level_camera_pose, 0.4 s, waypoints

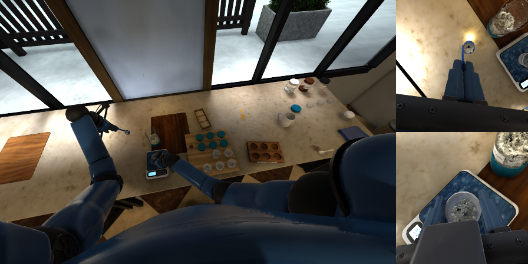R -275 859 360, -66 64 38, 50 0 87, 51. L -463 664 449, 11 94 32, 81 10 -57, 6. Base. Head -10 57. Camera 922, 0 84 54, 100 0 0
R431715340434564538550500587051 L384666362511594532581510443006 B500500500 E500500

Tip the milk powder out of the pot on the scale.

R431711340434564538550500587048 L384666362511594532581510443000
